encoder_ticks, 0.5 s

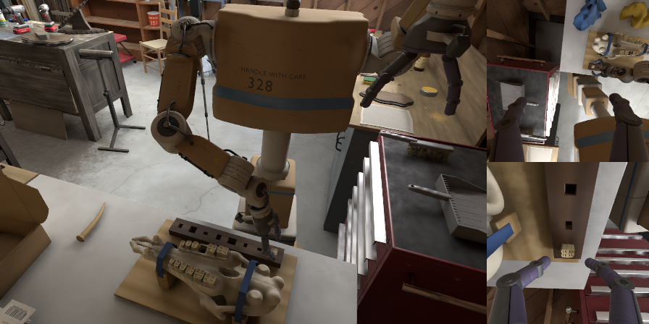R joints 55 3 -92 75 -53 -26 -23, 328 34 74, 7 36 -93, -98 18 0, 54, tips 0 -36 146, 0 35 146. L joints 158 15 -130 91 -81 64 -123, 341 229 575, 0 0 -100, 0 -100 0, 126, tips 0 75 146, 0 -74 147. Torso joints 698. Base. Camera 858 -9 806, -78 -9 -62, -15 99 3
2677,2087,1007,2902,1448,1751,1781,54,0,-36,146,0,35,146,3851,2219,574,3088,1126,2772,647,126,0,75,146,0,-74,147,698,0,0,2048

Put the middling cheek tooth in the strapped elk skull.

2666,2087,997,2880,1472,1759,1756,32,0,-24,146,0,23,146,3851,2219,574,3088,1126,2772,647,126,0,75,146,0,-74,147,698,0,0,2048
